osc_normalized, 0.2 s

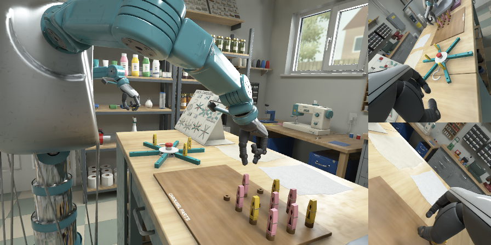R 438 -511 101, -4 1 -100, 98 -18 -4, 12, tips 15 28 124, 15 67 125, 6 44 74. L 377 164 153, 0 0 -100, -50 87 0, 6, tips 17 -31 107, 18 -62 108, 6 -44 74. Base. Camera -95 -855 316, 62 76 -19, 78 -62 5

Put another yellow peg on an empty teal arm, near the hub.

[0.014, -0.319, -0.009, -0.003, -0.010, -0.083, 0.74, 0.000, 0.000, 0.000, 0.000, 0.000, 0.000, 0.000, 0.000, 0.000, 0.000, 0.000, 0.000, 0.000, 0.000, 0.000, 0.86, 0.000, 0.000, 0.000, 0.000, 0.000, 0.000, 0.000, 0.000, 0.000, 0.000, 0.000, 0.000]
